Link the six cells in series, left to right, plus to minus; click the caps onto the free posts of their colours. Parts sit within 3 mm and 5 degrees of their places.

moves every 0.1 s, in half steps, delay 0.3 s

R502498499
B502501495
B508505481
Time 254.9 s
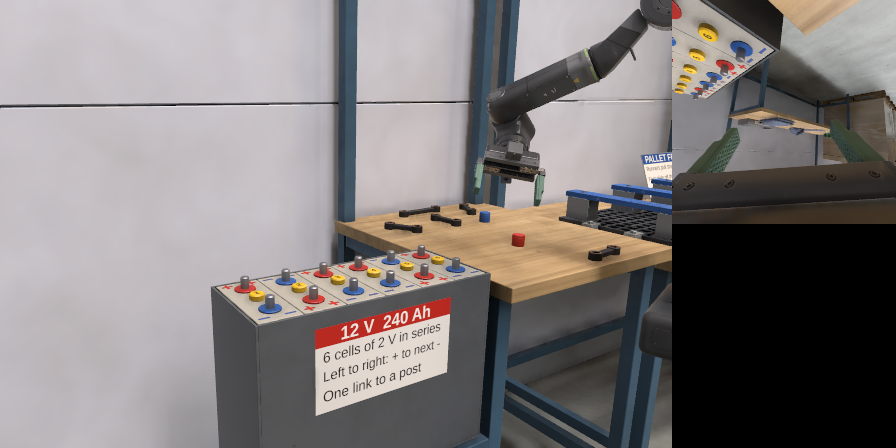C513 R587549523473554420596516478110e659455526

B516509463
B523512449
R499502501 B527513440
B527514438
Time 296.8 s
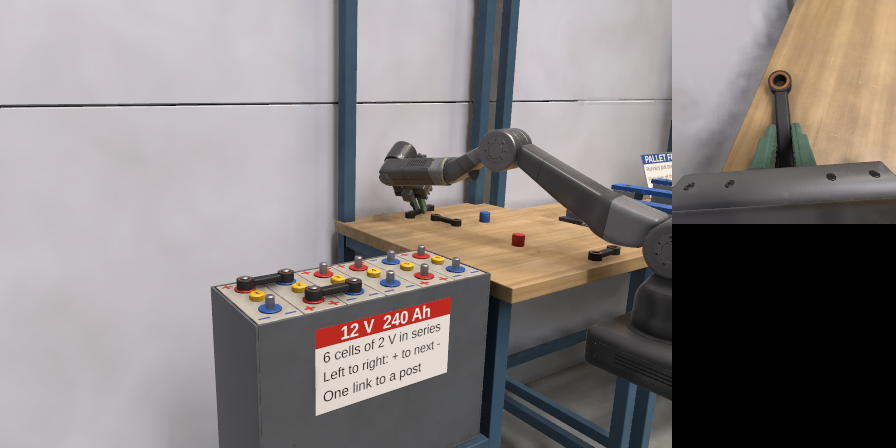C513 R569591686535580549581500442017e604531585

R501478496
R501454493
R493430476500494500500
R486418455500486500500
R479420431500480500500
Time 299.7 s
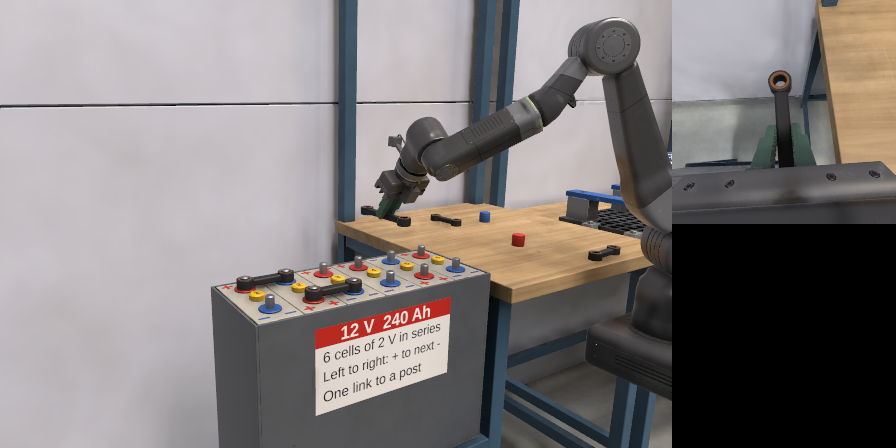C513 R527568559464580548580500560017e627476516

R468498394500470500500
R468500394500470500500
R468504394499470501500
R471512396499472501500
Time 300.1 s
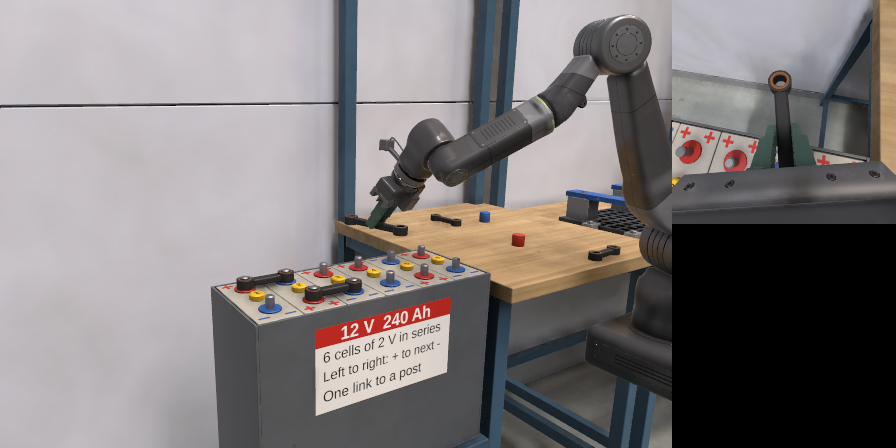C513 R519568535454580539564500577017e626477509

R474520405500474500500
R479520425500478500500
R488520450497486500500
R495510474497492500500
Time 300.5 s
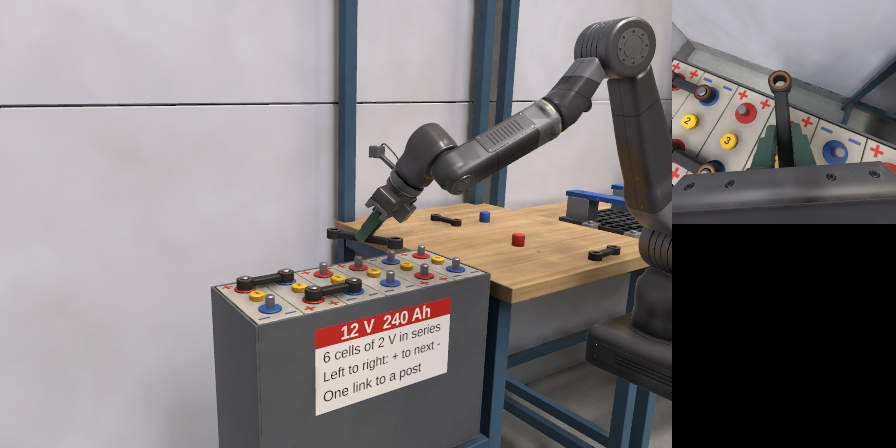C513 R512570512446580528546500589017e623480502

R499502493
hold
hold
hold
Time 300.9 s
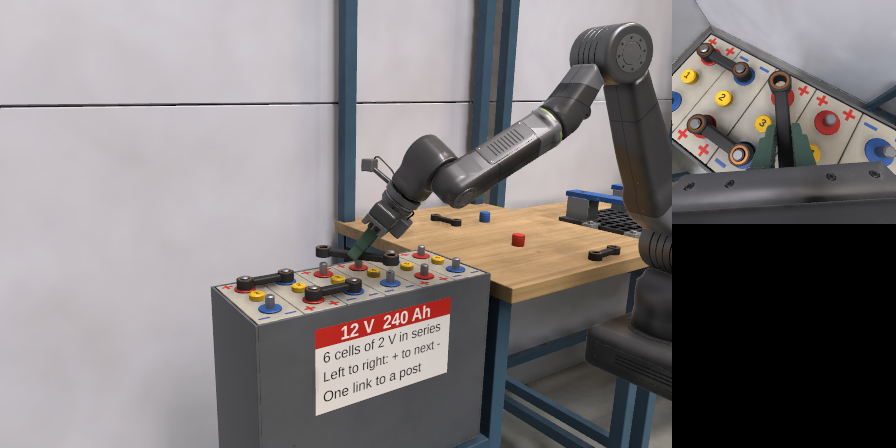C513 R509574502444580522537500593017e621481500

hold
hold
R503498503
R501498504501500501500
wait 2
R503512500
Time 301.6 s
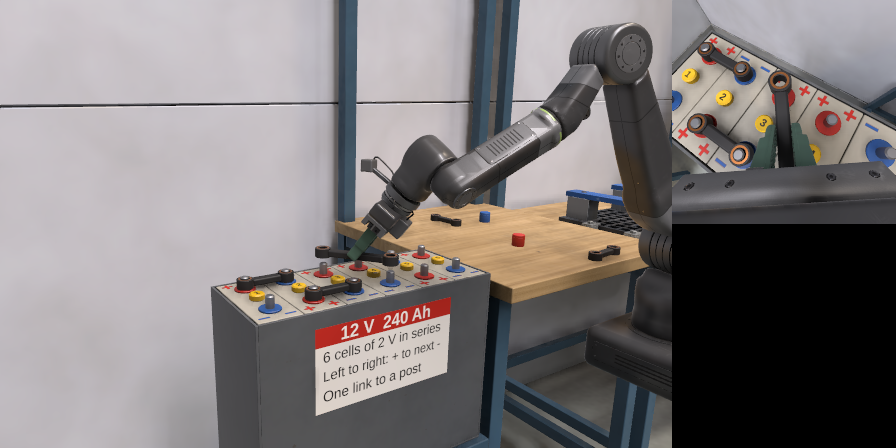C513 R509574503444580522537500593017e621481500

R503526500499502499500
R503530500
R504526501
R501528501
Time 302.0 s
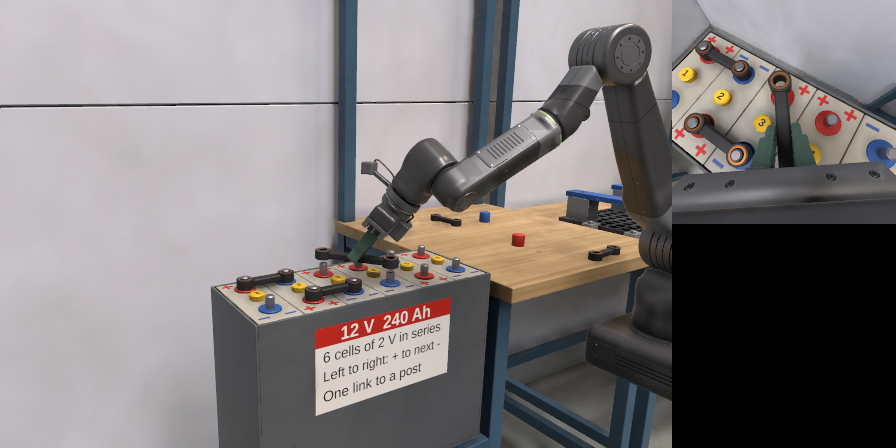C513 R509577502444580523538500593017e619482499

R501524501
R503510500
hold
hold
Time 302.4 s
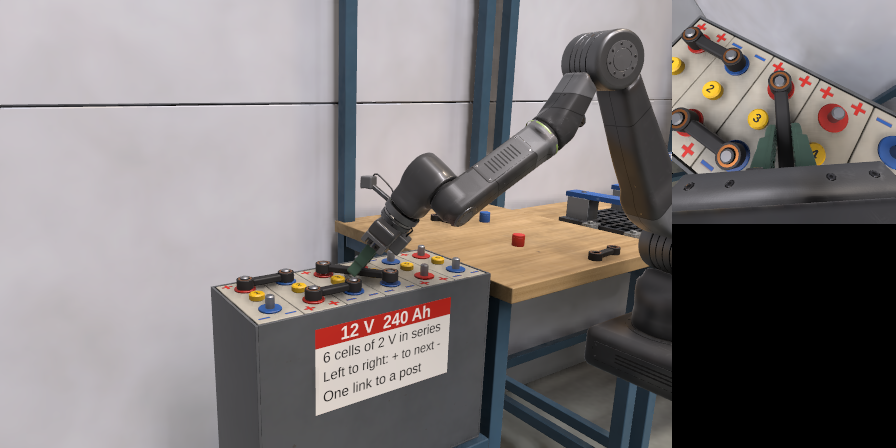C513 R509583503445580523538500593018e617484499

R501498501500500500500
hold
hold
hold
R501498501500500500512
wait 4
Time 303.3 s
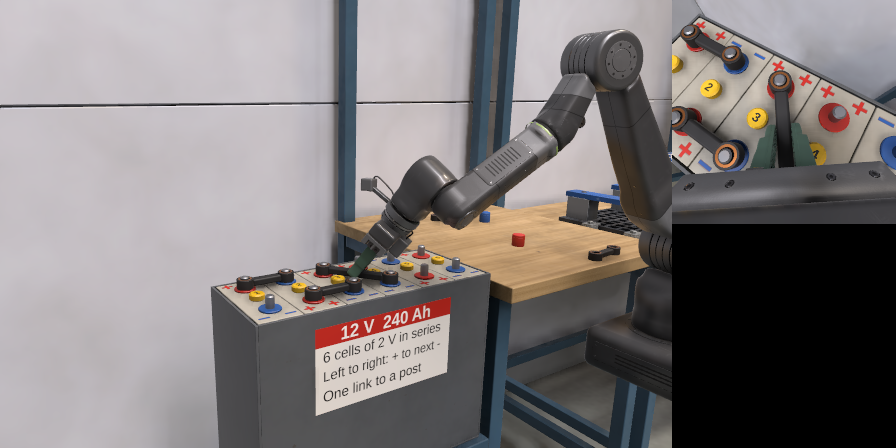C513 R509583503444580523538500593017e617484499

hold
R503492500
R501472499
R513452504500504500500
R538442519499516499500
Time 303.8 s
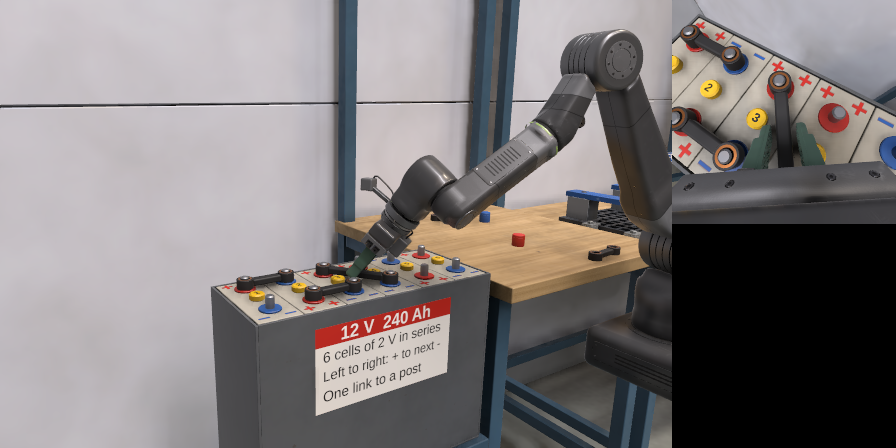C513 R509583503444580523538500593029e617484499

R565448532499526499513
R580464539499532499500
R589480542500536497500
R592490542500536497500
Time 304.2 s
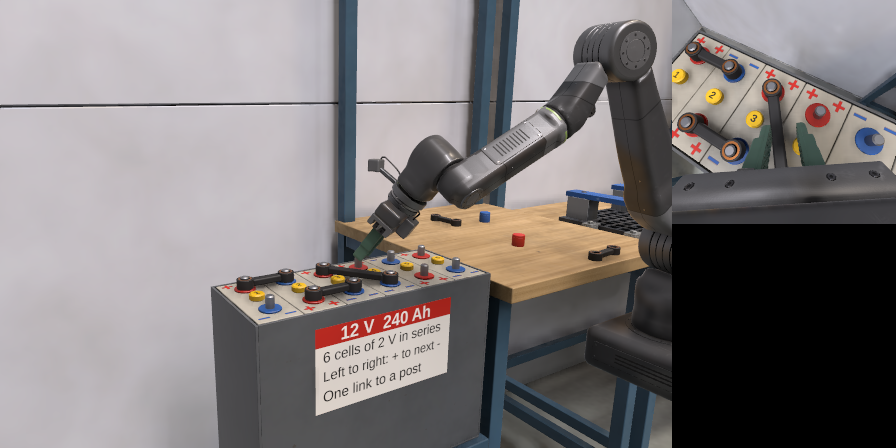C513 R517571506448580528547500588029e626478501

R592496542499536499500
R592500542499538499500
R592500542499538499500
R592500542499536499500
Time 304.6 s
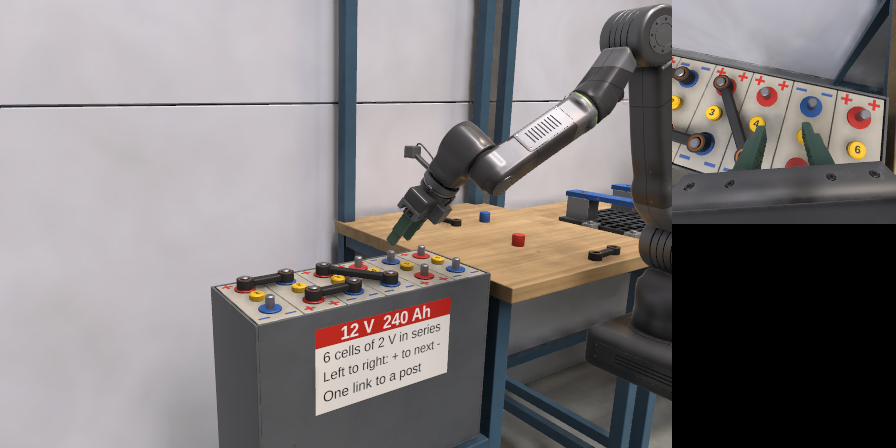C513 R534569514456581539567500575042e635473503

R593500540497536497500
R593500540497538497500
R592500542499538499500
R593500540499536499500
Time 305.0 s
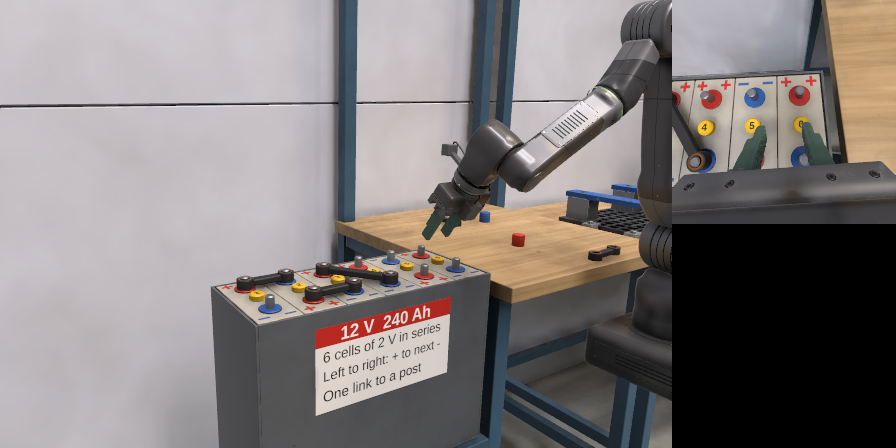C513 R554569523469582548585501553042e645469506

R593500540499536499500
R593500540499538499500
R592500539497538497500
R593500538497536497500
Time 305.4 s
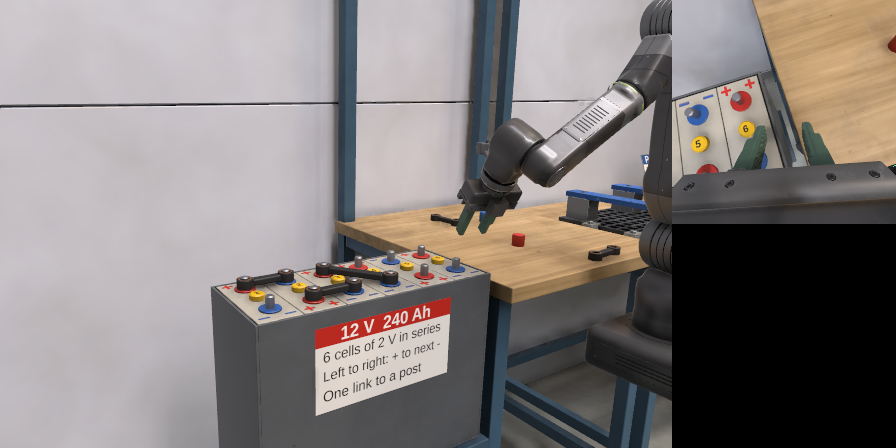C513 R574569532484583553596501528042e656467510

R593500538499536499500
R590500538497536500500
R590500538497536500500
R592498536499538499500
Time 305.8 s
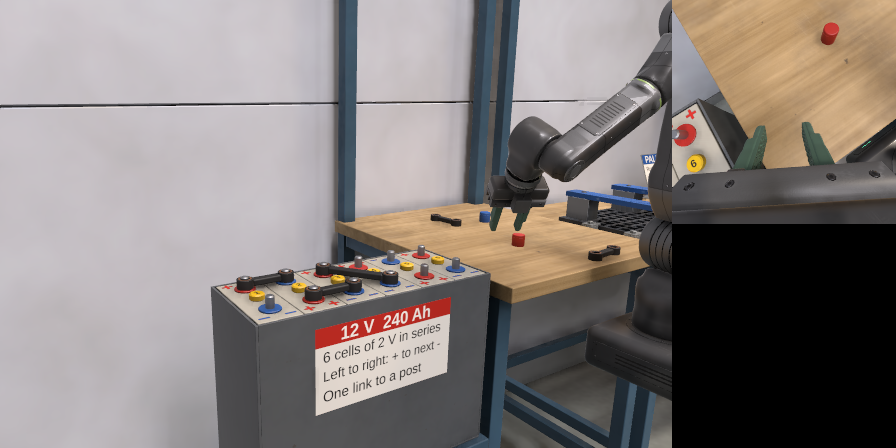C513 R597569541502584554600500496042e669465514

R592498536500538500500
R590500535499536501500
R590500535497536500500
R590500535497536500500
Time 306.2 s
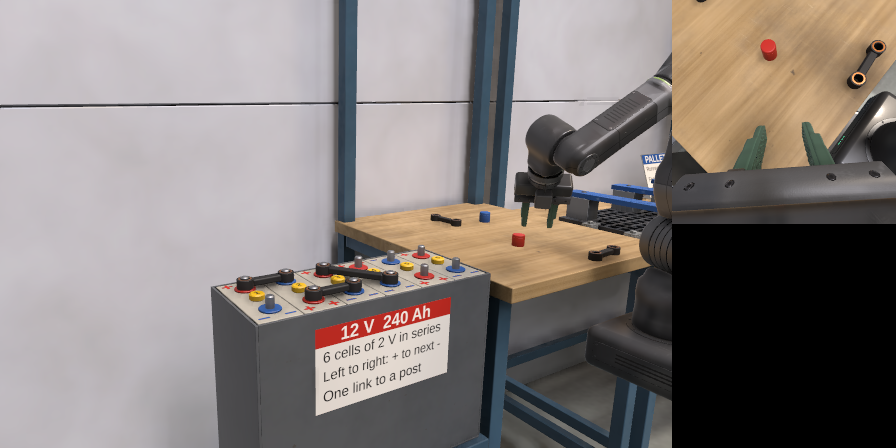C513 R615569548515585550596500472042e678465517

R590502535500536500500
R589506536500536500500
R587514535499536499500
R583524533499534501500
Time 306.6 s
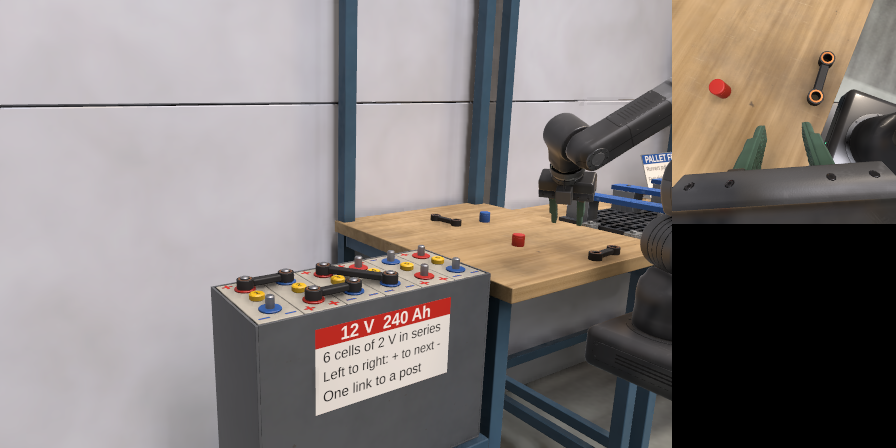C513 R638569557528586542583500444042e694466516

R570530529499530501500
R552528522500522500500
R531522514501512499500
R513510507
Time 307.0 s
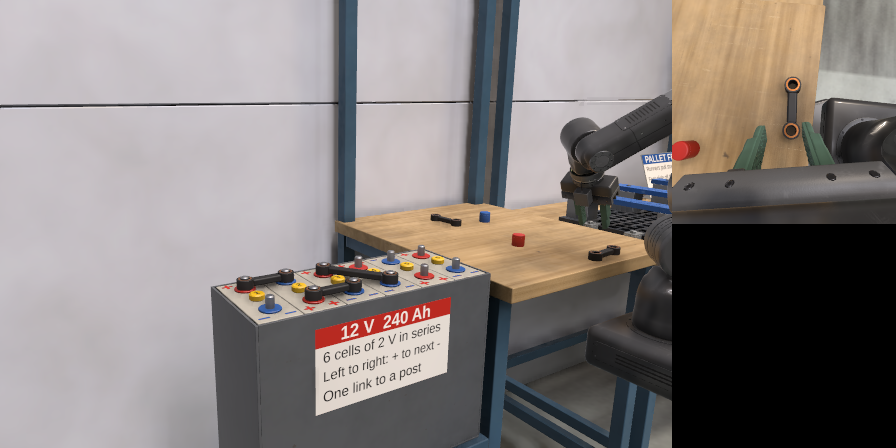C513 R656574564537587532565500424042e696467509

hold
R500500500500500500500
hold
R503508503
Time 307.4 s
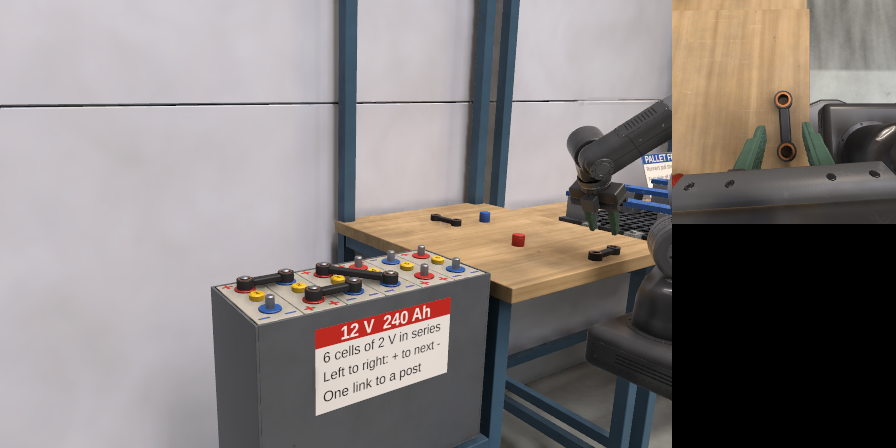C513 R660577565539587530561500421042e694466509

R508526509
R513540513500502500500
R511548511
R510546507
R507540504
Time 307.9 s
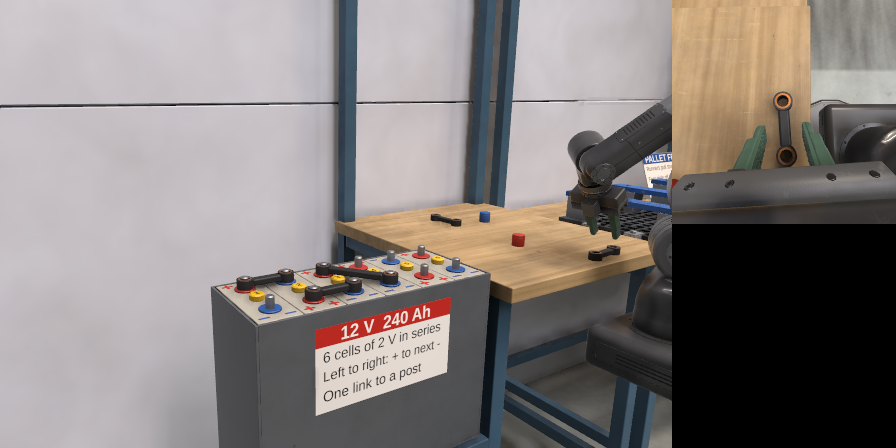C513 R661581567540587530561500420042e691466509

R503530503
R501516501
hold
hold
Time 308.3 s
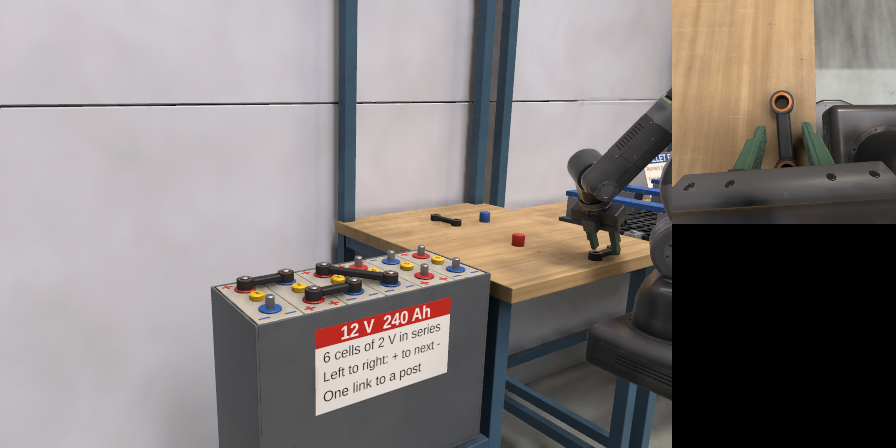C513 R663591568540587530560500420042e677464516

R500500500500500500460
R500500500500500500460
R500500500500500500460
hold
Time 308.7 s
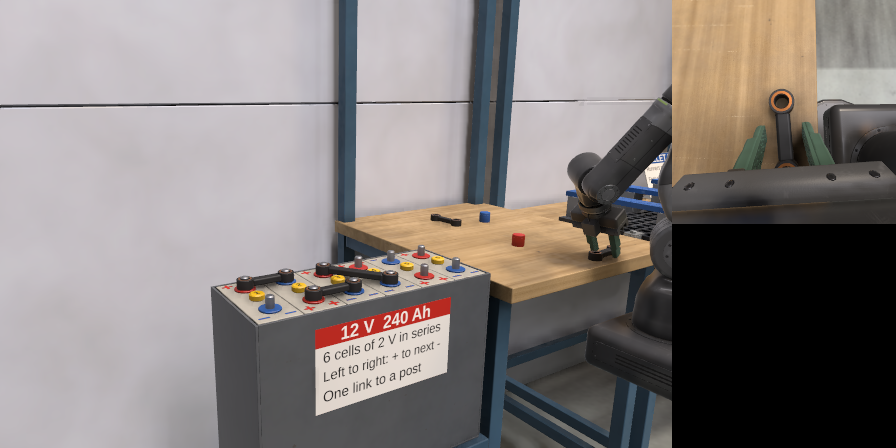C513 R664592568540587530560500420042e676464516

R500500500500500500468
hold
hold
hold
hold
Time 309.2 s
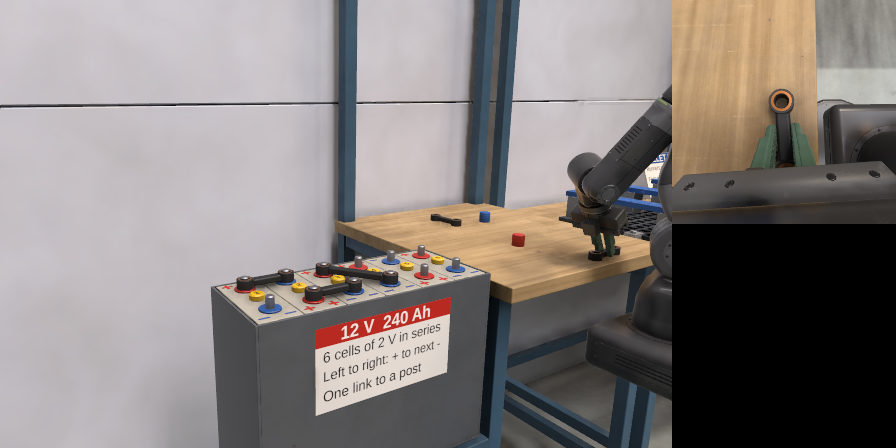C513 R664592568540587530560500420017e676464516

hold
R497500500
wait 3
R497476500
R494448500500496500500
R480424497500488500500
R463410491501478499500
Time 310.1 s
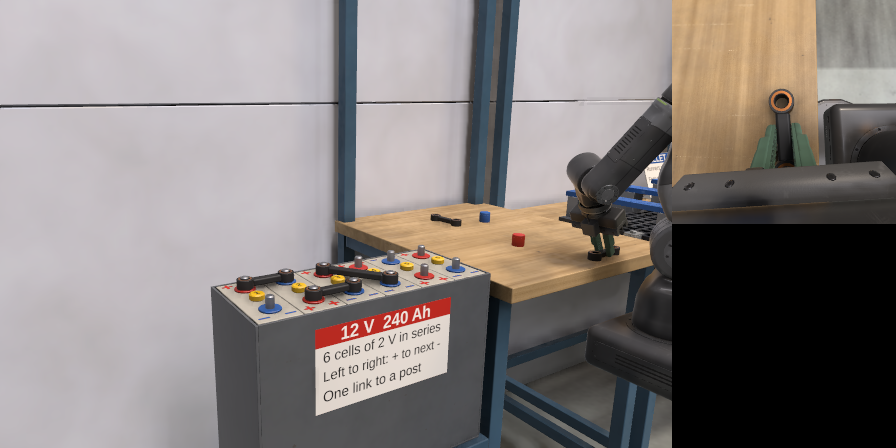C513 R663591568540587530560500420017e679465515

R452406488501472499500
R446410488500468500500
R441428488499464499500
R438450488499464499500
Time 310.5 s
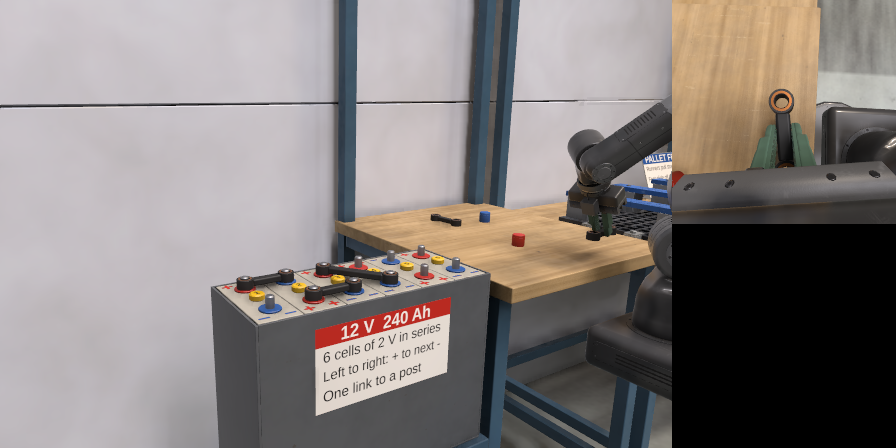C513 R659576567537587534567500426017e695466508

R435472488500462500500
R435488488500462500500
R436496487500462500500
R435500485500462500500
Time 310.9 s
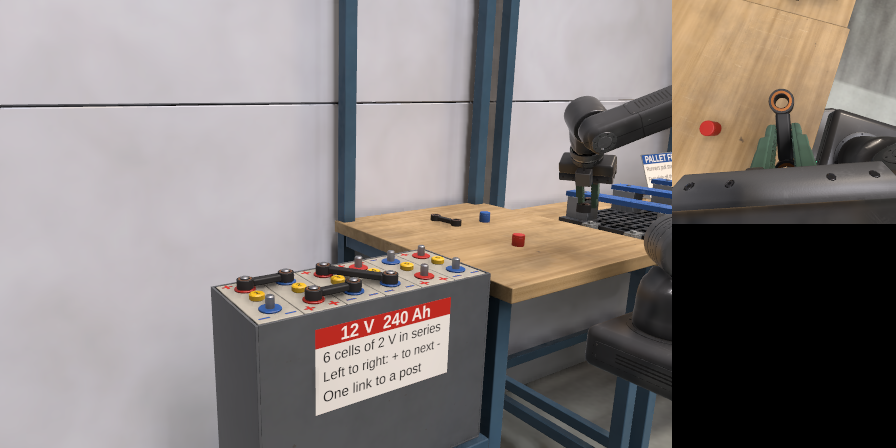C513 R644559564526587543586500449017e707469512

R435500485499462501500
R437500484499464501500
R437500484500464500500
R437500484500462500500
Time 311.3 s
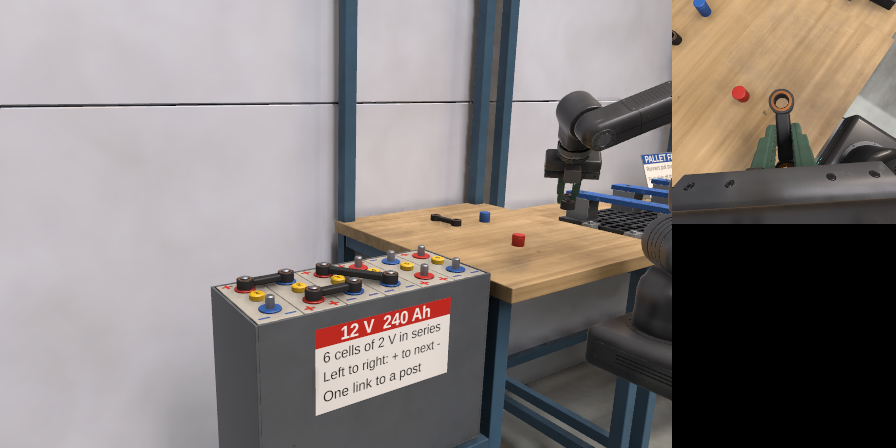C513 R632559561514586548596499473017e704468515

R437500484499462501500
R437498484500462503500
R437500484501462501500
R438500482500462500500
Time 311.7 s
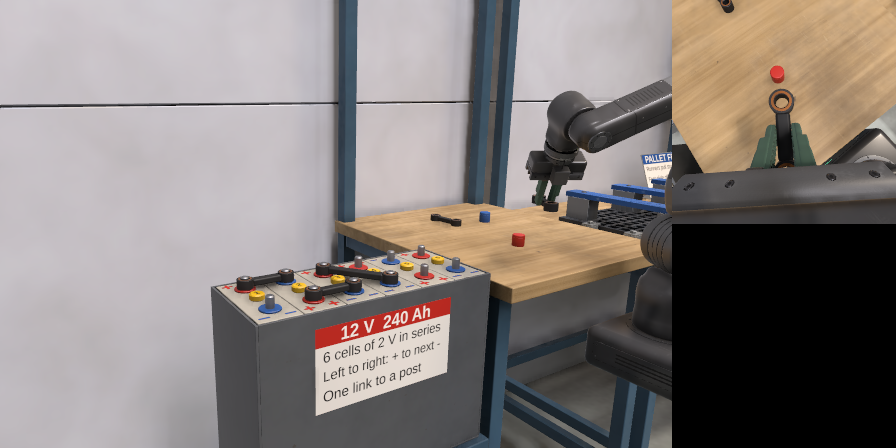C513 R616559557498587550600499505017e697467517

R437498481500462500500
R437498481500462500500
R438500482499462501500
R438500482499462501500
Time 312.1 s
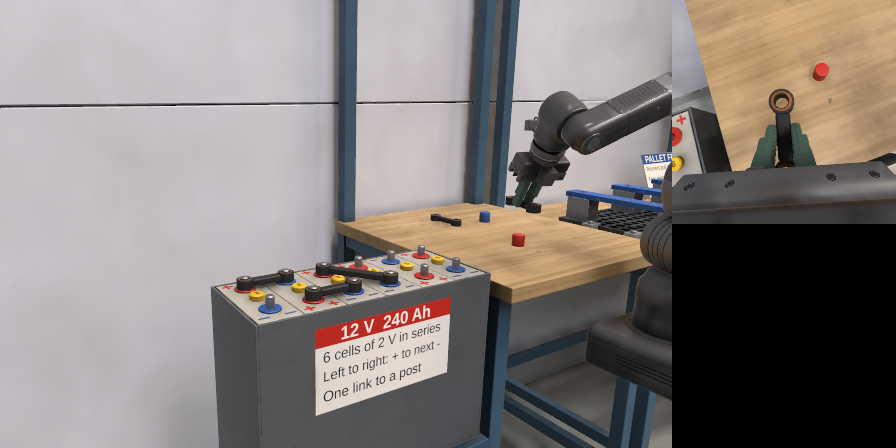C513 R602559553484587547594500533017e691466517

R439498481500464500500
R438498480500464500500
R438500480499462501500
R438500480499462501500
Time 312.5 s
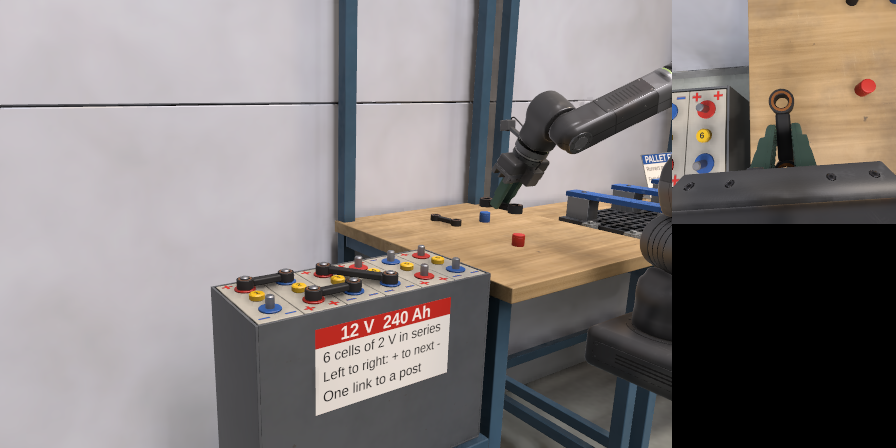C513 R589559549472587541583500556017e686465517

R439498481501462501500
R441498480501462501500
R439498478500462500500
R439498478500462500500
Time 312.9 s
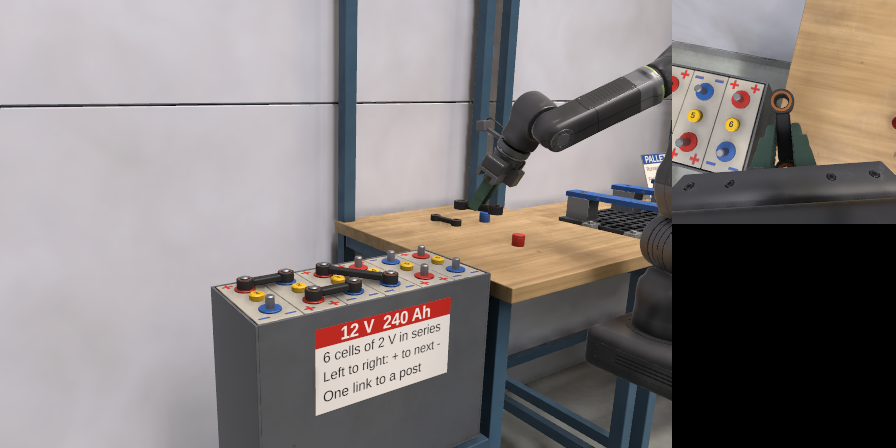C513 R575559545462587531563500577017e678465516

R441498480500462500500
R441498480499462501500
R442498478499462501500
R444498480500462500500
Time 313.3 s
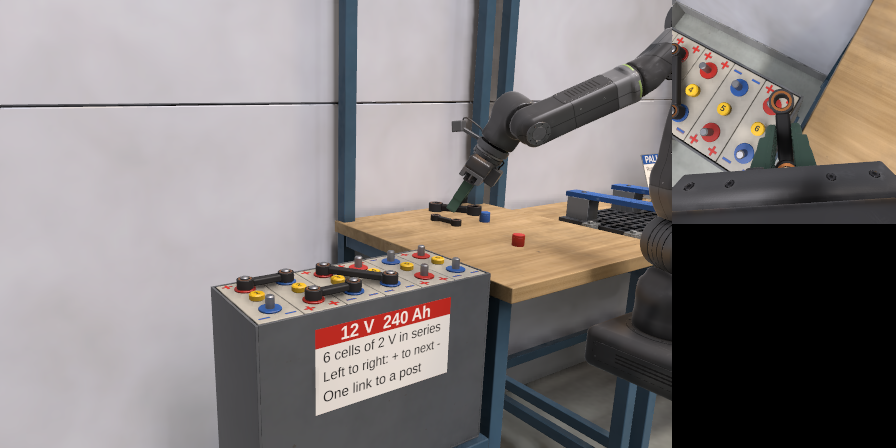C513 R562559540454587520538500592017e669465516

R444498480500462500500
R442500478500462500500
R442502478500462500500
R444504480500462500500
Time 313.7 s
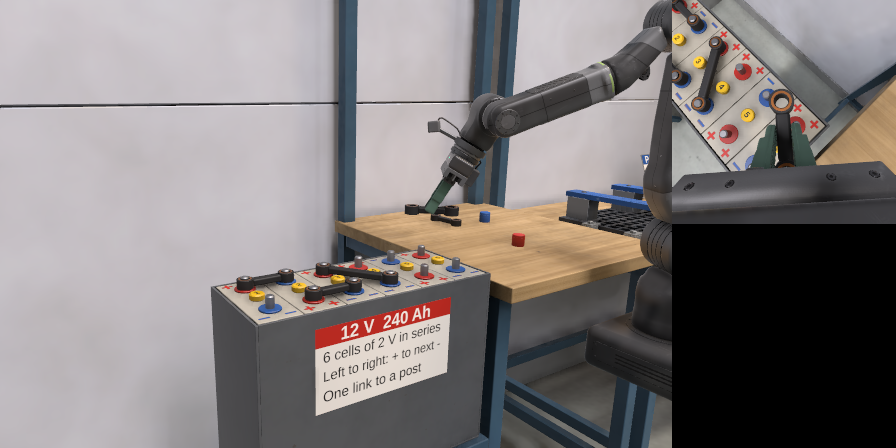C513 R547559535450587503507500600017e655466516

R446516480500462503500
R446530480500462503500
R446546480500464500500
R452554483500466500500
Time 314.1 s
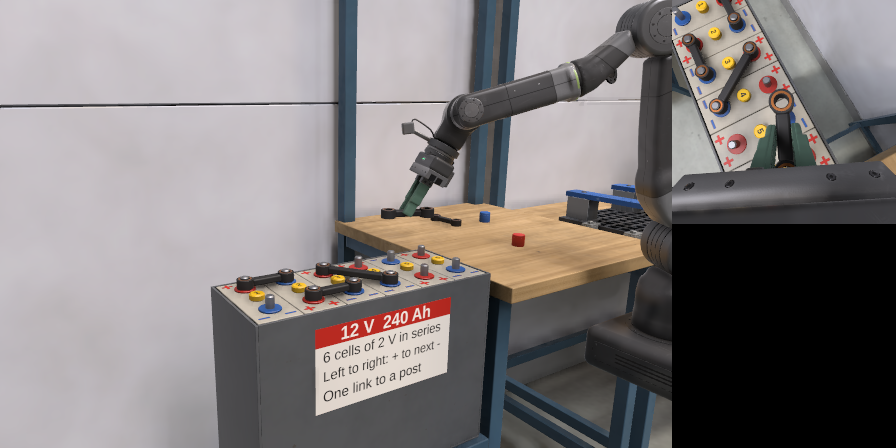C513 R535560530451587491481500598017e646469517

R465548487500474500500
R477536491500484500500
R492518494500492503500
R499504499
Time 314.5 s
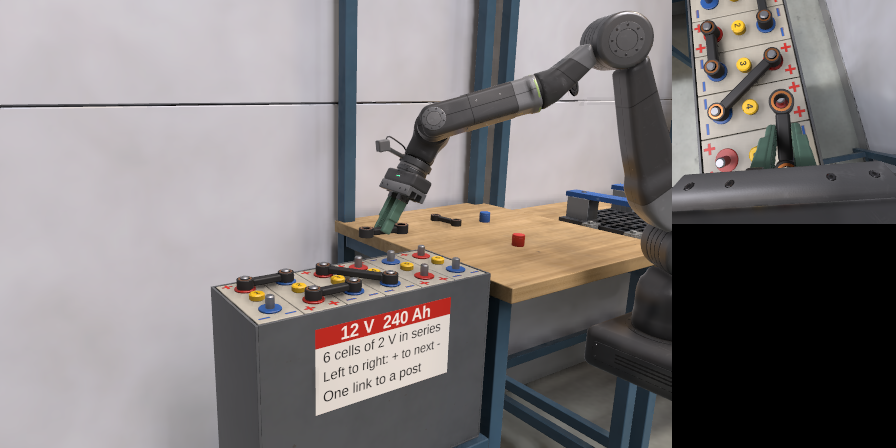C513 R522571525456587476453500588017e627476519

R503496500500500500500
hold
hold
hold
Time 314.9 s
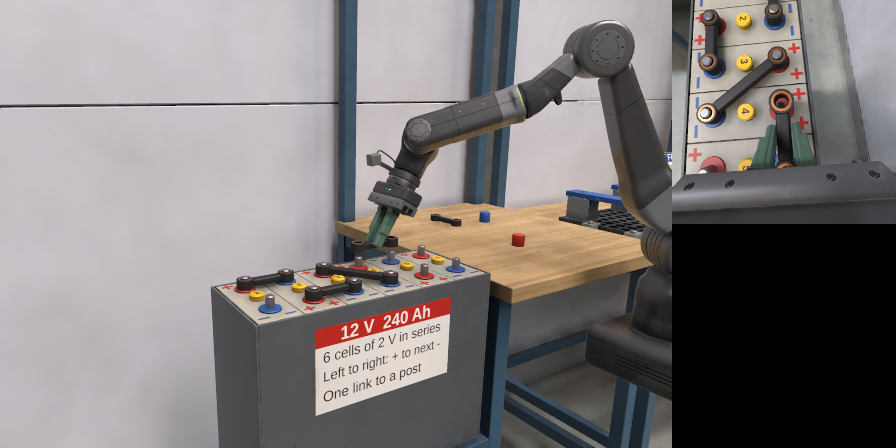C513 R520575524457586474448500586017e624478520

R503498500
R504498499
R506496500
hold
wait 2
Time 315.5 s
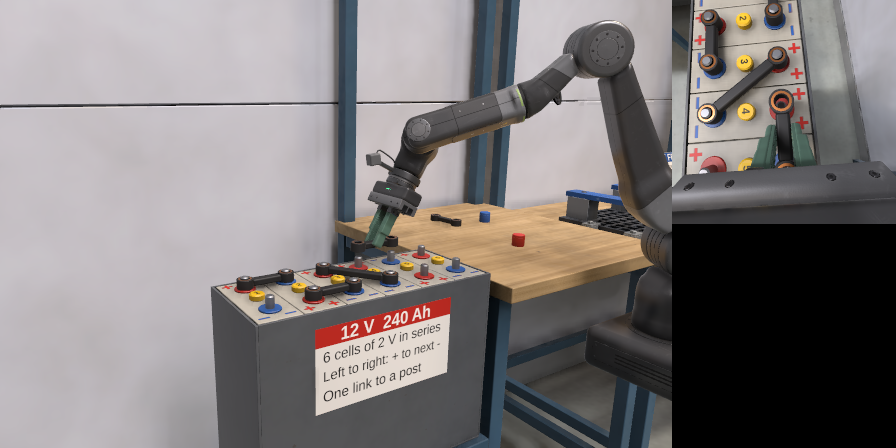C513 R520575524457586474448500586017e624478519

R501510496500498500500
R500522494501498499500
R500528497
R501526499
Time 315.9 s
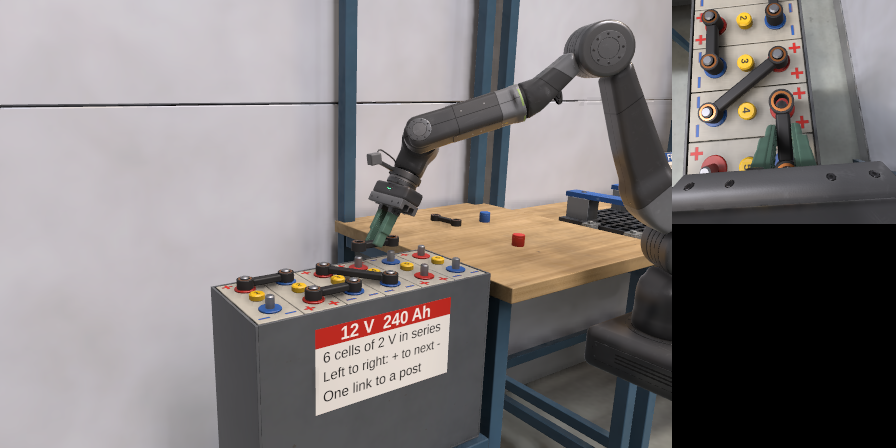C513 R520575524457586474448500586017e624478520

R501528499
R503524500
R503514500
hold
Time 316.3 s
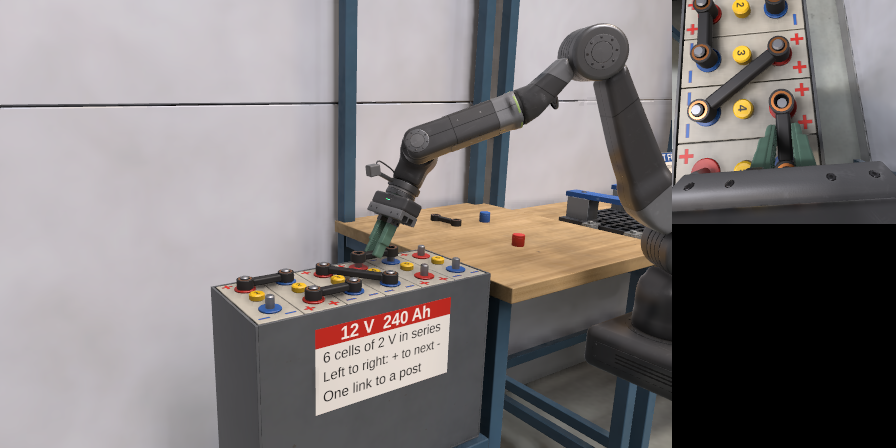C513 R520582524458587474448500585017e621480519

hold
R503498500
hold
hold
hold
R500498500500500500512
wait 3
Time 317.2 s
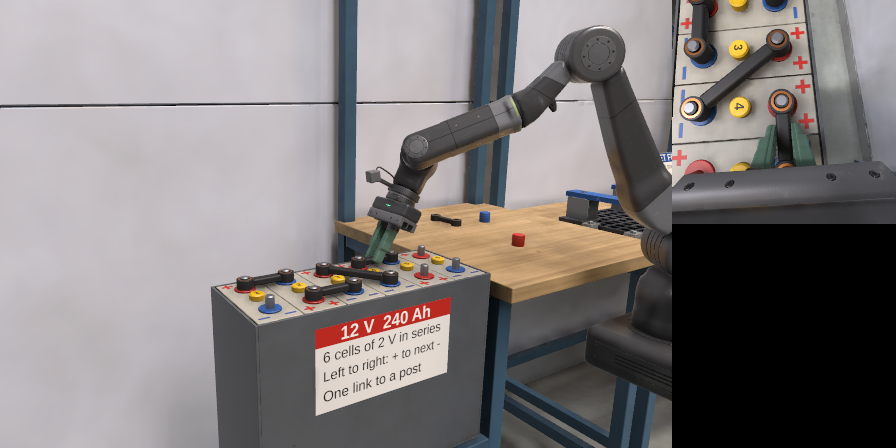C513 R520583524458587474448500585017e620480520

R503490500
R504472499
R510454510500504500500
R521444536500512500500
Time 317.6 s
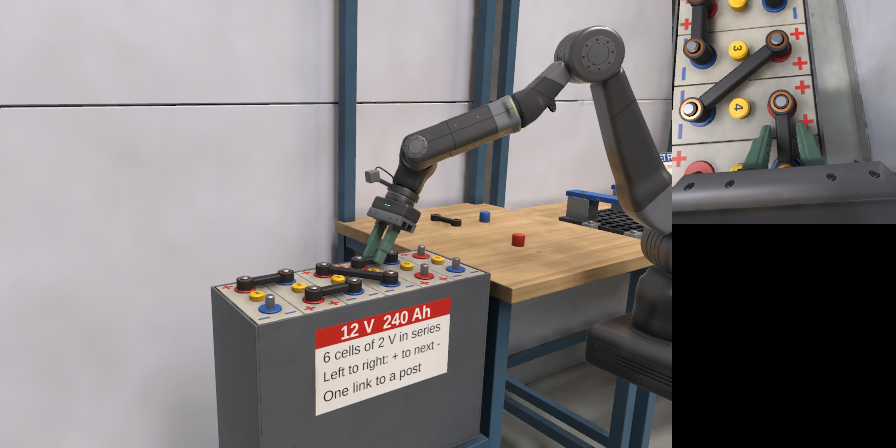C513 R520583524458587474448500585029e620480519

R532446564499522501513
R543464584499528501500
R547482594501530501500
R549490598501532501500
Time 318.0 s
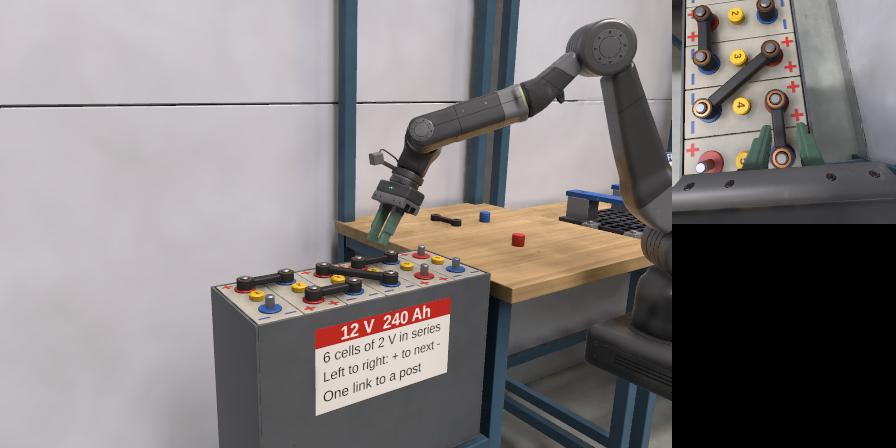C513 R522573529456587477453500588029e625477520

R550494597499534501500
R550498597500534500500
R550498597501532501500
R550500597501532501500
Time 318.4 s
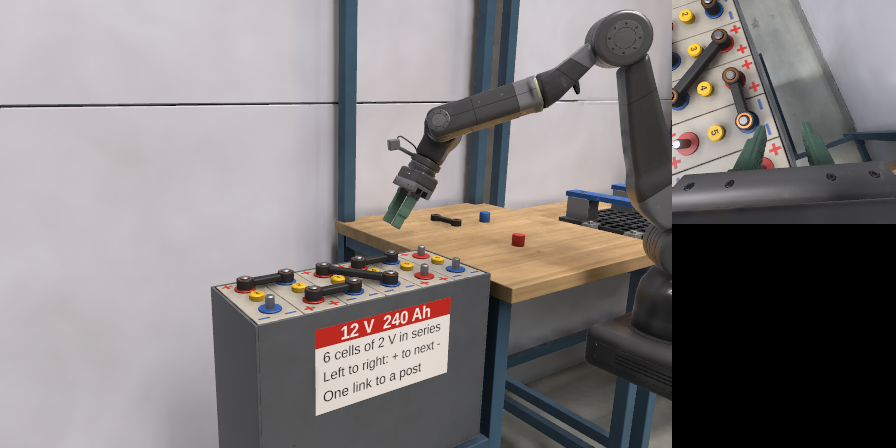C513 R532569550451586487476500597042e635473524

R551498598500532500500
R551498598500534500500
R551498598501534501500
R551500595501532501500
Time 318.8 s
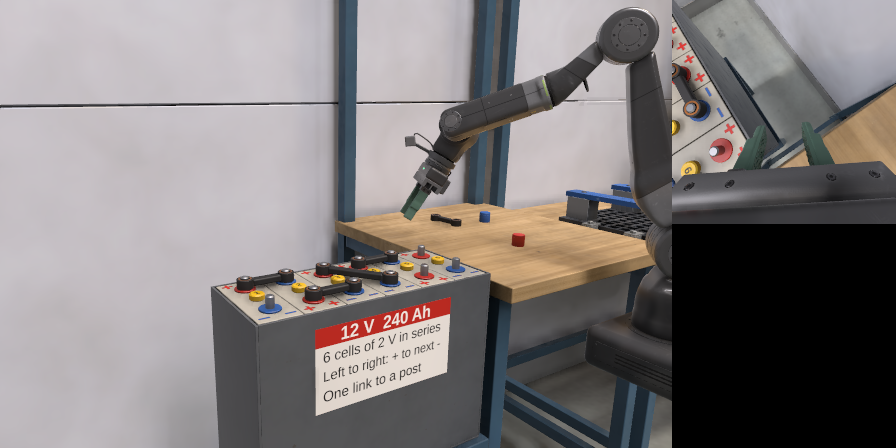C513 R543569571449586500500500600042e641471529

R551500595501532501500
R551498598501534501500
R551498598501534501500
R553498597501532501500
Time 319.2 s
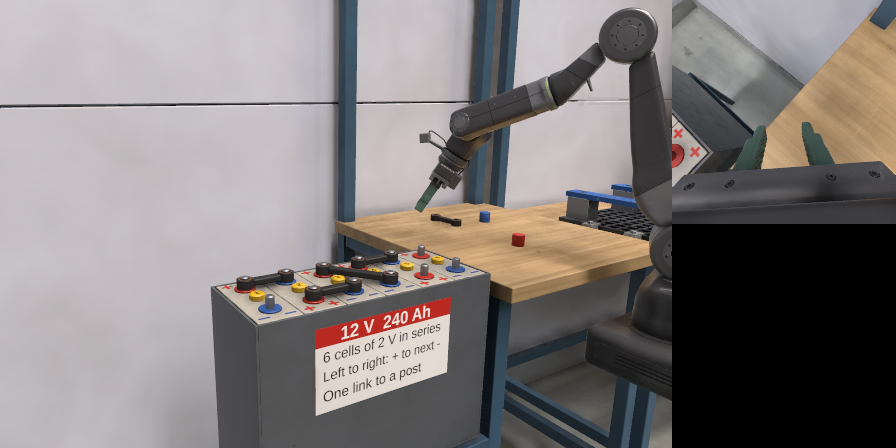C513 R556569596450585514528500596042e645471534

R553498597503532500500
R553498597503534500500
R551502595501534501500
R553506594501532501500
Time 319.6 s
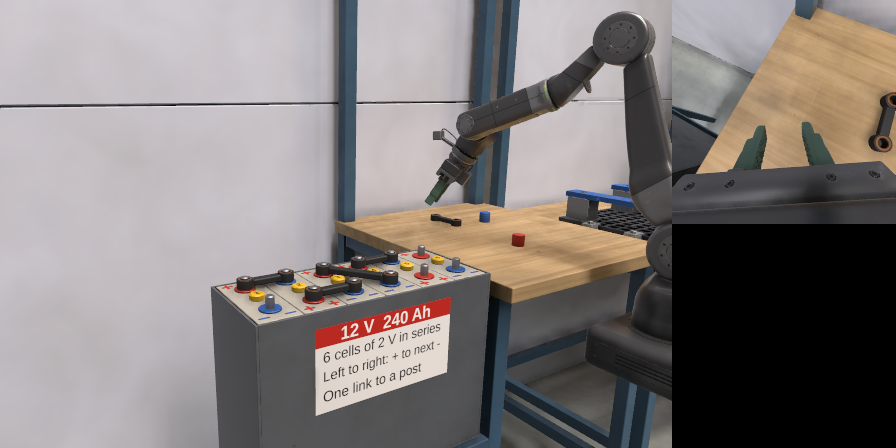C513 R567569617454585527551500586042e645472540

R553514591500530500500
R549524587501530501500
R540530572503526500500
R529526550503518500500
